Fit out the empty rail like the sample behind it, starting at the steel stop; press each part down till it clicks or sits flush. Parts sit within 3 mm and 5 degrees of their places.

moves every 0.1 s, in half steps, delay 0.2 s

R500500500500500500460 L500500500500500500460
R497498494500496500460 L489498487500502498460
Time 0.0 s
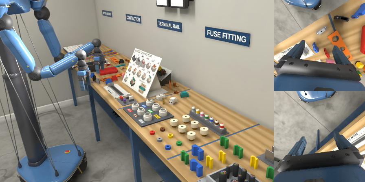C522 R394661683500600500524500597094e319624666 L409662772500600500524500597094e333627766

R493498485500488500460 L475496469500504496460
R488496477500478500500 L457496448498508496500
R485494468500470498500 L441496428498510496460
R484494462500466496500 L434494417498512496466
R482496460500464496460 L432494415498514496500
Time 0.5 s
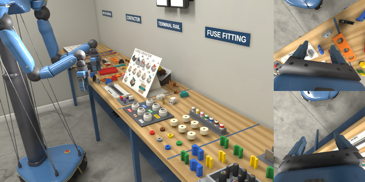C522 R393661678501600500508500600092e316624665 L401661761503600500529499596060e323628765

R484496462498464496463 L430494415496514498500
R486496462498466498500 L432494417496512500500
R486494462498466498500 L432496417496512500500
R484494462498464498500 L432496415496512500500
R486494460496464496500 L430494415496512500500
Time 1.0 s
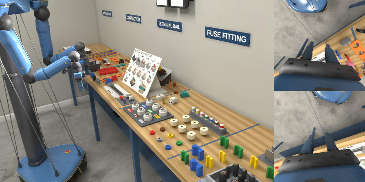C522 R387659666504600501471501596040e310626662 L380659735506600497542500591040e309628768

R484496460496466496500 L430494413496514502500
R484496462496466498500 L430496415494514501500
R486494462496464498500 L432494415494512501500
R484496460496464498500 L432494415496512502500
R484496460496466498500 L432494415496512502500
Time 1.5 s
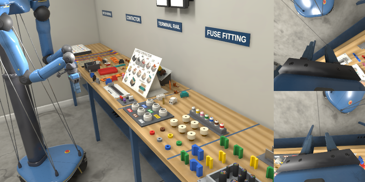C522 R384658656507600500443504582040e305627660 L362658714506600494552502586040e310627773

R484494462496466500500 L439496426496512502500
R484494462494464499500 L455496443496508502500
R486496462494464497500 L473498465498504502500
R486494462494466499500 L489500485
R487496469496472500500 L498500498
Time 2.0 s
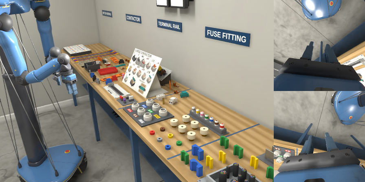C522 R379657645509600499419508558040e301628659 L348657696505599491559504581040e315628769

R490498477498478500500
R493498485498486500500
hold
hold
hold
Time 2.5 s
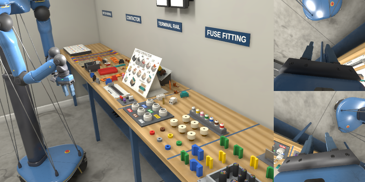C522 R377656639510599498410510542040e299628658 L348657696504599491559505581040e315628769

B501501503
B504505510
B508511520
B511517530
B515523540
R503498506498500502500 B518528548
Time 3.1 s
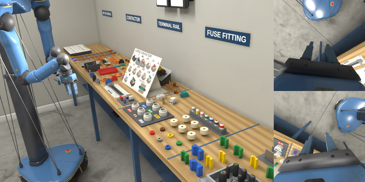C522 R385656648510599499408510537040e307628663 L353657702505600492554504584040e316628774

B520531556
B521535563
R500500502 B523538568
B525540572
B526542575
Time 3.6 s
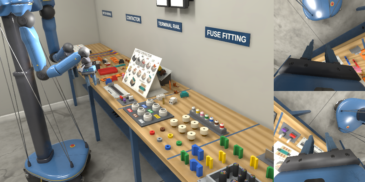C522 R413656688510600500402509515040e333628685 L369657735507600493534505594040e317628796

B526543577
B526543577
B526543577
B526542574
B524540570
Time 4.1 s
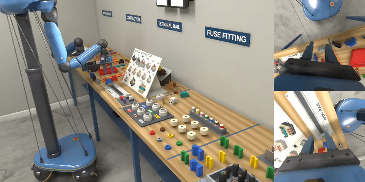C522 R434656749509600503401509486040e359628722 L379657780508600495505505600040e311628823

B523537566
B521533561
B519529553
B516524544
B513519536
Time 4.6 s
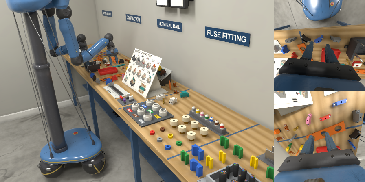C522 R437656803508600505408509462040e371628758 L376657819510599497480505598040e300628844

B510514527
B506509517
B503504507
hold
hold
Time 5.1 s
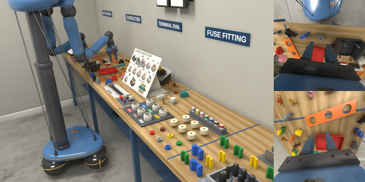C522 R435656822508600506412509454040e373628771 L373657833510599498471505596040e295628850

hold
hold
hold
hold
R500508500e500508500 L500508500e500508500
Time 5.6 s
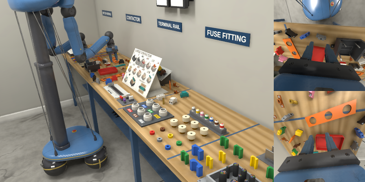C522 R435656821508600506412509454040e373628771 L373657832510599498471505596040e295628850

R500524498e500524500 L500524498e500524500
R500538498e500538500 L500538498e498538500
R500546500e498542500 L500546500e498542500
R500544500e498542500 L500544502e498542500
R500536500e502540500 L500534502e502540500
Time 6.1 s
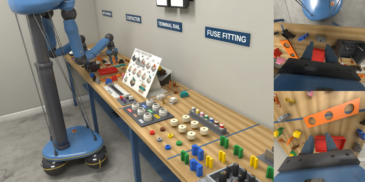C522 R435666821508600506412509454040e373635771 L373666832510600498471505596040e294635850

R500520502e502528502 L500520500e504530498
hold
hold
hold
hold
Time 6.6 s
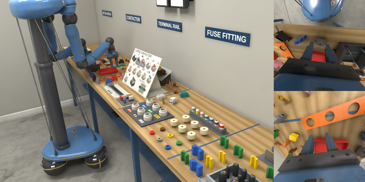C522 R436669821508600506412510454040e374641771 L373670833510599498471505596040e295641850

hold
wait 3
R520500506500492500500 L500510502502506504500
R541500516498484500500 L500520504503512508500
R562502526496478500500 L500528504503514510500
R577502534494472501500 L502534504503512512500
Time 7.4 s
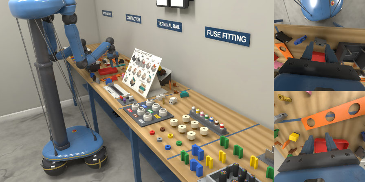C522 R438669822507600506414510450040e377640774 L373672833508600499474503597040e296641850

R585500536493468505500 L502536504501508508500
R583500534493468505500 L500532502
R581500534493468505500 L498520500500500502500
R583500534495468506500 L496506500500500500460
R587500537498468504500
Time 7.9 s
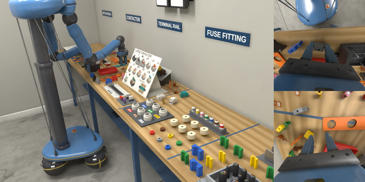C522 R460670832502600501431503428040e398633788 L373680834500600500482500598040e297641850

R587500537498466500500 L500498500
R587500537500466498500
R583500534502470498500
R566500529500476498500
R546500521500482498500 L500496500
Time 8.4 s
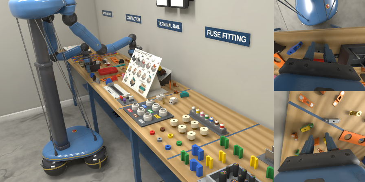C522 R486670843499600499460499408040e420616800 L373681834500600500482500598031e296641850

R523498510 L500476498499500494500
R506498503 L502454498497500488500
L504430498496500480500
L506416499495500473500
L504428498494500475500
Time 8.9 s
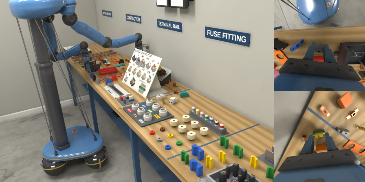C522 R493670845500600499467499405040e425609803 L374671833510599498482504598032e295641850

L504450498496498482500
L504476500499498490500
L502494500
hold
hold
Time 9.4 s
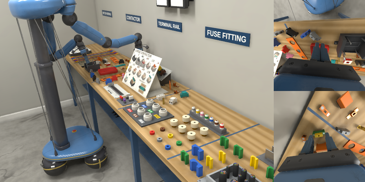C522 R492670846500600499467499406040e425609803 L374659833524597495482509598000e292641851

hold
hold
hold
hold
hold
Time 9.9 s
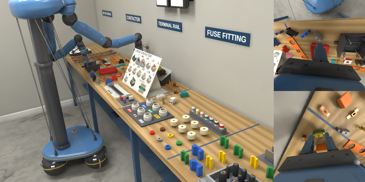C522 R492670845500600499467499406040e425609803 L375659833524597495482509598000e292641851

hold
L502502498502506500540
L504508498504514500500
L506514499506522503500
L508518497506528503500
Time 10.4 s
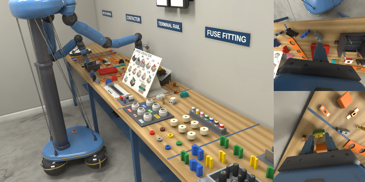C522 R492670845500600499467499406040e425609803 L375661833523597495490507599000e292641851

L508518497508530505500
L508518497507530507500
L509520495507530507500
L508520497507530507500
L508518497507530507500
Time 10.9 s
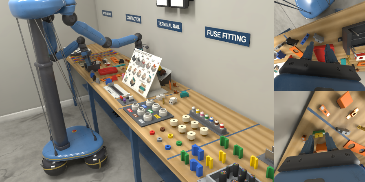C522 R493670845500600499467499406040e425609803 L377666832517598496515501599040e296641850

L506518497505528507500
L504512496503520506500
L502508498503512506500
L500504500502506504500
hold
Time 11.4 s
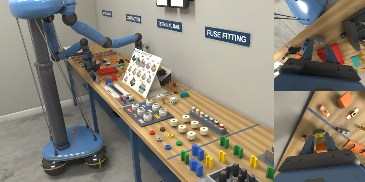C522 R493670845500600499467499406040e425609803 L379670831510599498537498593040e301641849

hold
L500498500500500500500
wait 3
R502512502 L498514500502500504500
R502526504 L496528502503502510500
R502532504 L496532502503502512500
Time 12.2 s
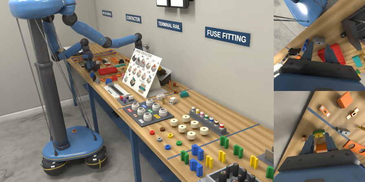C522 R493672846500600499467499406040e425609803 L379671832508600498538499593040e301641849

R502532504502500500500 L498532502503500510500
R500528502 L498530500501500506500
R500524498 L498526500
R500512500 L498516500
R498502500
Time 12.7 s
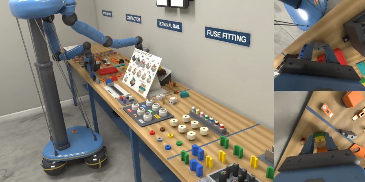C522 R493680846500600500467500406040e427607804 L378680832500600500539500592040e303641849

hold
R500500500
hold
R500500500500500500460 L500498500500500500460
hold
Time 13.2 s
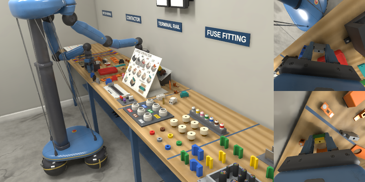C522 R493680846500600500467500406040e427607804 L378681832500600500539500592040e302641849

L500500500
hold
hold
hold
hold
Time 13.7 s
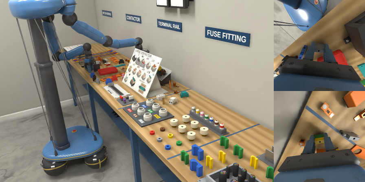C522 R493680846500600500467500406031e427607804 L378680832500600500539500592031e302641849

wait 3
R500486500 L500488500500500498500
R500464500 L502466500499500492500
R496438500 L504440500496498482500
R490412497 L508418501495498473500
R466416495500504500500 L513418507494492475500
R429444489500508500500 L520438522494480481500
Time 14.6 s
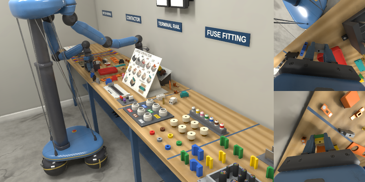C522 R493670846500600500467500406031e425610803 L379671832510599498538498593031e300641849

R405474487502510496500 L525464535493470487500
R397494488507510493500 L526484541494466495500
R395502488509510489500 L526496543496464500500
R395502486511510489500 L524498543496464500500
R393502485513510491500 L520498540496464502500
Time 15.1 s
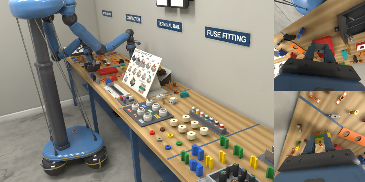C522 R471659843506600504460506409031e404628794 L385659840523597497514500599031e303641849

R393504487511510495500 L520498540496464502500
R393504487508510497500 L518498542496464500500
R393504485508510499500 L516500542494464501500
R407502487506508503500 L516500540494464501500
R429502491504506504500 L516498538496464500500
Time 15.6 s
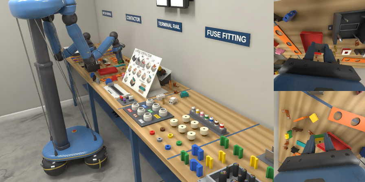C522 R438660839514598514451519415031e381639780 L392659853523597501476505597031e309641850

R454504494502504502500 L514498538496464500500
R480502498502502502500 L514500540494464501500
L512502537494466501500
L512500537494466499500
L510500537494464499500
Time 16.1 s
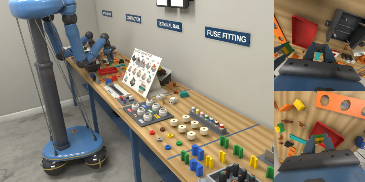C522 R428660837513598516448520417031e374640775 L395659863521598503447509584031e314640852

L509500535496464500500
L509500533496464500500
L509500531494464501500
L509500531494464501500
L511500533494464499500
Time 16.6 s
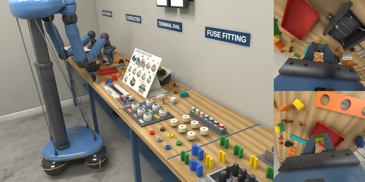C522 R428660837513598516448520417031e375640775 L398659873520598505419513557031e318639854

L509502531494464499500
L507502529494464499500
L509500527496466500500
L509500527496464502500
L509500527494464501500
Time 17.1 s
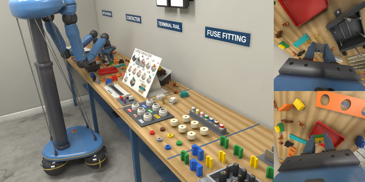C522 R428660837513598516448520417031e375640775 L401660881518598505405516528031e323638857

L507502527494464501500
L508502525494464501500
L510500523496466500500
L508500521496470500500
L505500515496478502500
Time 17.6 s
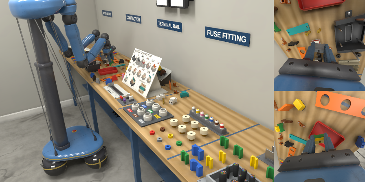C522 R428660837513598516448520417031e375640775 L403660889514599505401515493031e327636860

L503500508498486502500
hold
hold
hold
R500496498 L498496500
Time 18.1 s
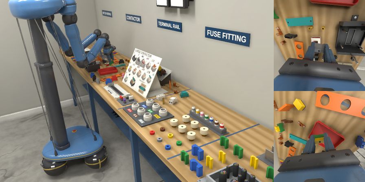C522 R428660837513598516448520417031e375640775 L404660892513599506403514478031e329635861

R500484500e500484500 L500484500e502484500
R500466500e500466500 L500466500e502466500
R500454500e500458502 L500454498e504456502
R498450498e502458502 L498450498e504458502
R498454500e502460502 L500452500e504458502
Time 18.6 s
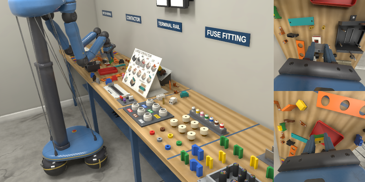C522 R428652837513598516448520417031e375634775 L404652892513599505403514478031e329629862

R500460500e500460500 L500458500e502460502
R500460500e500460500 L500460500e502460500
R500460500e500460500 L500462500e500460500
R500470500e496460496 L500470500e498462500
R498486500e495474493 L498486500e496476500
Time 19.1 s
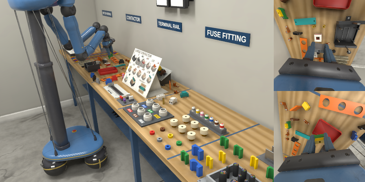C522 R428641837513598516448520417031e375623775 L405642892513599506403514478031e330618862

hold
hold
hold
R502498500
hold
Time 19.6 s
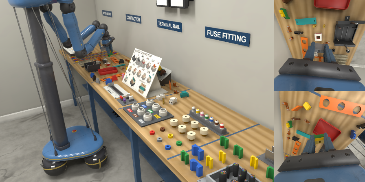C522 R428640837513598516448520417031e374620774 L404640892513599506403514478031e329615861

B500495493
B500486480
L502498496500500502500 B499476466
B499467454
B498459443
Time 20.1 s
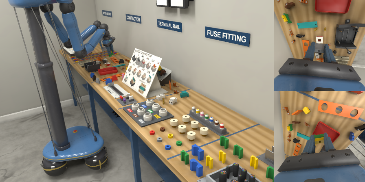C522 R432640828514598514443520420031e377620767 L412640884513599504402514484031e336615856

B498454435
B497451431
B497451431
B497453433
B497458438
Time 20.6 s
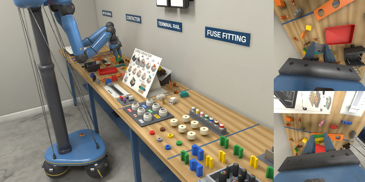C522 R452640775516598511425520437031e382620731 L446640834513599501401513509031e365615828

B498464447
B499471458
B499480470
B500490485
hold
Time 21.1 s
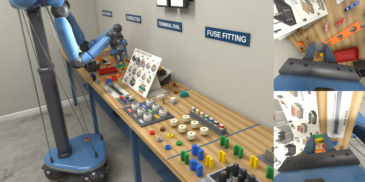C522 R456640733518598508415520452031e379620705 L461640792513599499405513527031e381615803

hold
hold
hold
hold
hold
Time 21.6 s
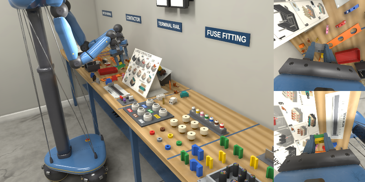C522 R456640735519598507414520452031e379620705 L461640794513599498405513527031e381615802

hold
hold
hold
R498500504
R485512507500502502500
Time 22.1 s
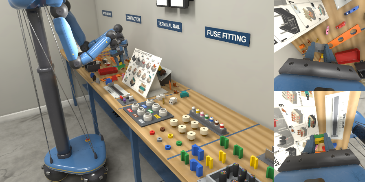C522 R456640734519598508414520452031e379620704 L461640792513599499405513528031e381615802

R469526511502502504500
R450542517501504508500
R438554522499506512500
R431560525494506518500
R433564526492506519500
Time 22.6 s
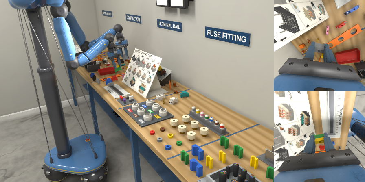C522 R444651738511599506411513455031e371621702 L461640792513599499405513528031e381615802

R448568519492504515500
R465568513495502512500
R482558504497502508500
R494544499
R500524500
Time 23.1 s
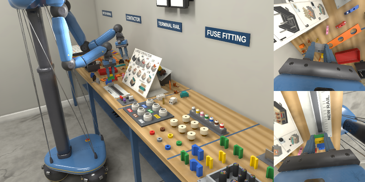C522 R433668742500600500409500458031e367621699 L461640792513599499405513528031e381615802

hold
hold
hold
hold
hold
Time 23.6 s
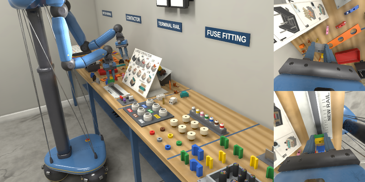C522 R433670742500600500409500458031e366621699 L461640792513599499405513528031e381615802

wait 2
R498518502
R498536504502500500500
R500538504
R500532502
R500524502
R498520500
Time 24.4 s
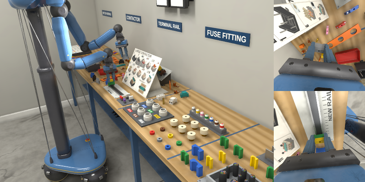C522 R433678743500600501409500458031e366621699 L461640792513599499405513528031e381615802

R498524498
R498528498
R500516498
R500502498
R500500498
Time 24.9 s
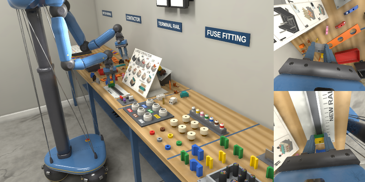C522 R433679743500600501409501458031e366621699 L461640792514599499405513528031e381615802

hold
hold
hold
R500500498500502502510
hold
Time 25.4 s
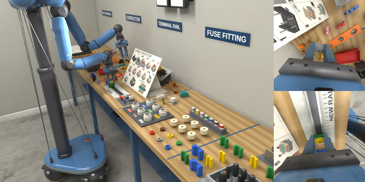C522 R433679743500600501409500458031e366621699 L461640793513599499405513528031e381615802

hold
hold
hold
R498498500500500500500
hold
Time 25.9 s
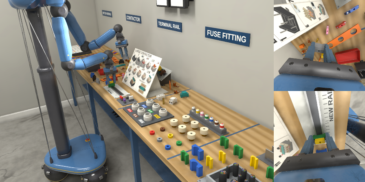C522 R433679743499600501409500459041e366621699 L461640792513599499405513528031e381615802

hold
R500496500
R502480498
R498460496500502500500
R485452488500514500500
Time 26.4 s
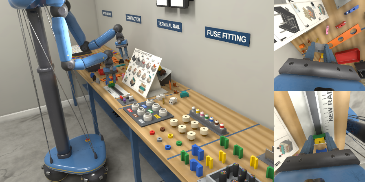C522 R433678743499600501409500458041e366621699 L461640792513599499405513528031e381615802

R470458483500526500500
R460474482500532500500
R456492482500534500500 L496500496500498500500
R456500482500534500500 L488506477498492500500
R456502482500534502500 L478514456496484502500
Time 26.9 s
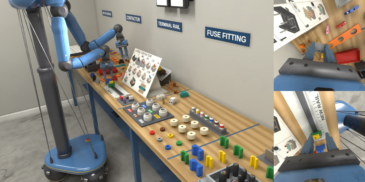C522 R425669738500600501402500481041e359620694 L461640792513599499405513527031e381615802

R458500480500534502500 L466524432495476506500
R458500480500534500500 L458530414495470510500
R456500482498534500500 L453532407497466512500
R456500482498534500500 L451534407499464512500
R458500482500534500500 L453534409499464512500
